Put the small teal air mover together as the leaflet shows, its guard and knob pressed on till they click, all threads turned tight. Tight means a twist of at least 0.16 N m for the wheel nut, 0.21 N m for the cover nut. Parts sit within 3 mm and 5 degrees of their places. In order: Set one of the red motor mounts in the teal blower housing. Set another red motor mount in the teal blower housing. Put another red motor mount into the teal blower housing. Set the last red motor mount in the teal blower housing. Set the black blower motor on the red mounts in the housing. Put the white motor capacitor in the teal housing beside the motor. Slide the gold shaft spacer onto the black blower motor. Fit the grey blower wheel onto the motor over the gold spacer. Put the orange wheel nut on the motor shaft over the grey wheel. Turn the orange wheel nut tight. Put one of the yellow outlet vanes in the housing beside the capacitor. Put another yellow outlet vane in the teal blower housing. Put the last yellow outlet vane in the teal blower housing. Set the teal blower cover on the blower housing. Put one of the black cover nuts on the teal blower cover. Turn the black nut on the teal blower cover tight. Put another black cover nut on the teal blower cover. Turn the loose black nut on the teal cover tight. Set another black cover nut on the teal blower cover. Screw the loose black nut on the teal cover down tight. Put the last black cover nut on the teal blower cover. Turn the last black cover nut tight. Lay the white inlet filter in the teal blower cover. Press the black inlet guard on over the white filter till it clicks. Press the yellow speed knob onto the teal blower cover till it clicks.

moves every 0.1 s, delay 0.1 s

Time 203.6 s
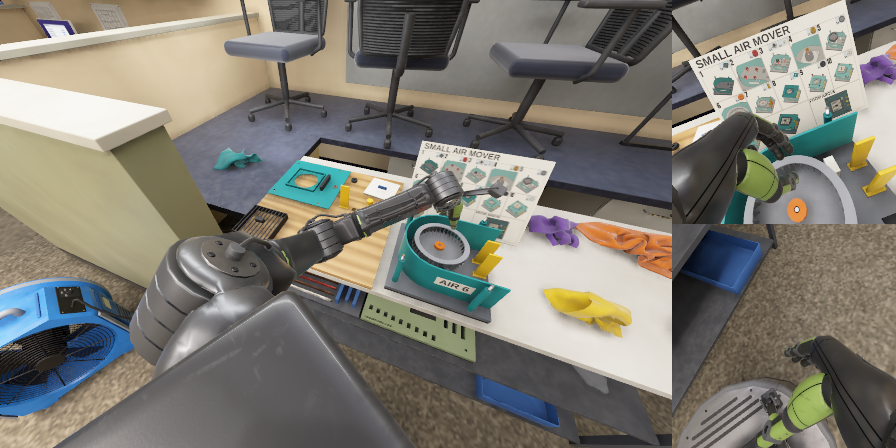C547 R562732200467569564583553485096t515488623i521606624m504606625r487607622l472604602e522622156 L582622372534594490467502406022t514472624i524435625m506435625r490460566l478460559e487603336 E550547

L458498532499500500500
L458499531
L458499531
L459498531e467489509
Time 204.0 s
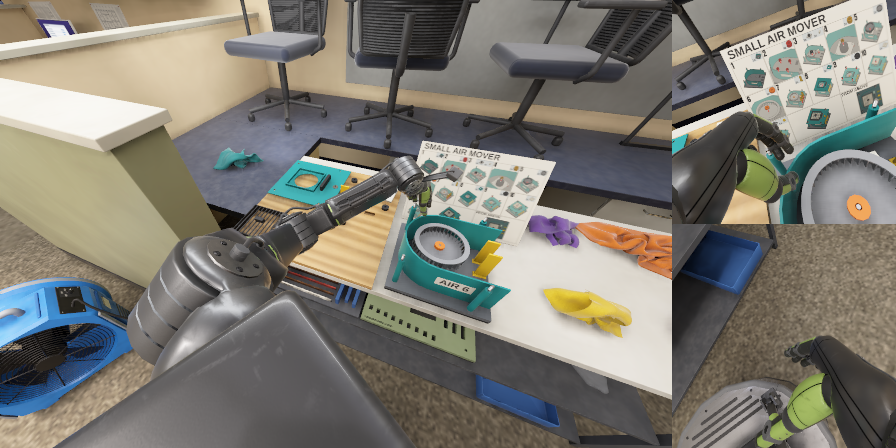C547 R562732200467569564583553485096t515488623i521606624m504606625r487607622l472604602e522622156 L564621385534594489466501406022t514472624i524435625m506435625r490460566l478460559e472601340 E550547

L459499531
L458499531500501501500
L459498531
L459498531
